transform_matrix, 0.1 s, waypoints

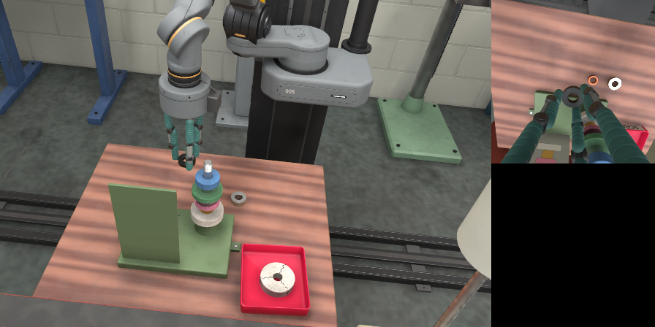R 428 -255 859, 0 0 -100, -78 63 0, 38. Base. Camera 1136 -118 1499, -74 0 -67, -7 99 8
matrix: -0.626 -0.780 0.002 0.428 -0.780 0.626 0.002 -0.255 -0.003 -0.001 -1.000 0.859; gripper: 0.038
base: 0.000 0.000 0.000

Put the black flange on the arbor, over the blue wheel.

matrix: -0.626 -0.780 -0.002 0.433 -0.780 0.626 0.008 -0.252 -0.005 0.006 -1.000 0.914; gripper: 0.030
